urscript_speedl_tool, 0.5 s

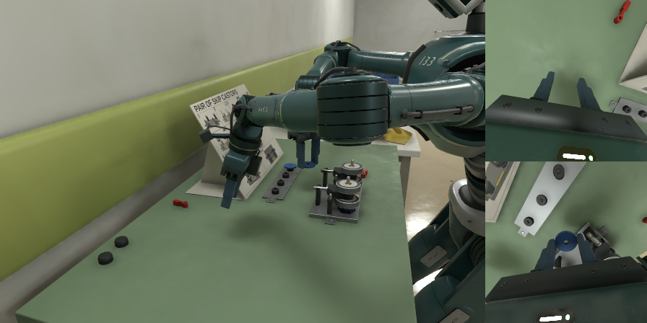R 170 347 951, 0 100 1, 84 0 54, 40. L -43 350 743, -28 96 7, 25 0 97, 45. Base. Camera 1290, -1 34 94, 100 4 0

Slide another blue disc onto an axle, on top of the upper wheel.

speedl(in_tool([-0.211, -0.025, -0.059, 0.01, 0.01, -0.34]), a=5) # right
rq_move(185) # right
speedl(in_tool([0.178, -0.130, 0.094, 0.03, 0.31, -0.05]), a=5) # left
rq_move(150) # left
set_base([0.000, 0.000, 0.000])
